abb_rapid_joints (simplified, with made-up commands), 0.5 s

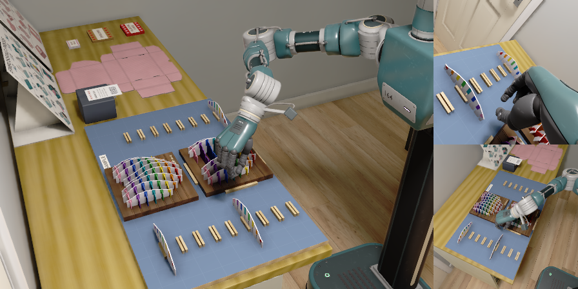R joints 72 44 -76 115 49 -64 46, 548 -24 134, 10 7 -99, 88 47 12, 4, tips 15 33 124, 16 60 125, 6 44 74, -10 41 66, -22 39 59. Torso joints 659. Camera 956 889 947, -29 -75 -59, -93 37 -1
MoveAbsJ [72.1,43.6,-76.1,114.7,48.8,-63.6,46.4], v10, fine, tool0;
g_MoveTo 3.8;
Set_thumb [15.5,33.2,123.8];
Set_index [15.9,60.4,125.2];
Set_middle [6.4,43.6,74.1];
Set_ring [-9.7,40.6,66.4];
Set_little [-21.5,38.7,59.1];
Set_torso [658.8];

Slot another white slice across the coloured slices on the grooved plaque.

MoveAbsJ [70.2,26.9,-78.8,111.6,31.5,-86.3,75.1], v150, fine, tool0;
g_MoveTo 4.1;
Set_thumb [15.5,33.0,123.9];
Set_index [15.8,60.8,125.2];
Set_middle [6.3,43.5,74.1];
Set_ring [-9.7,40.3,66.0];
Set_little [-21.1,38.8,58.3];
